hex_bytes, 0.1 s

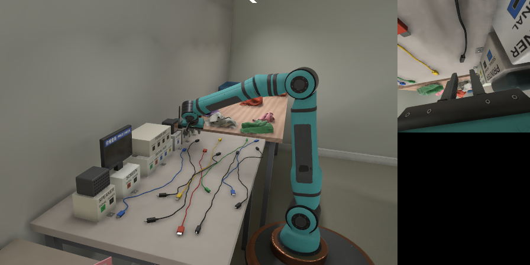R 3 524 1620, 15 71 69, -98 0 22, 28. Camera 602, 1 31 95, 100 -4 0

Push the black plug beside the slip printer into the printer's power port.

80F8018B6800800800BF4
